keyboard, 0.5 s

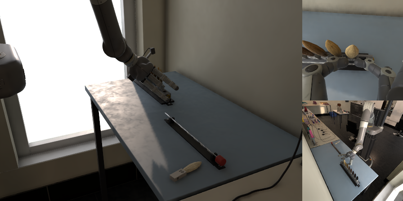R 31 435 1163, 63 72 29, 41 0 -91, 12, tips 0 -22 158, 30 126 155, 0 14 160, -30 104 173. Camera 500, -1 40 92, 100 2 0

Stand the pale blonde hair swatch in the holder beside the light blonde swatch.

> a1 f1 z11 thumb 0 -8 1 middle 0 12 2 ring 0 -1 0
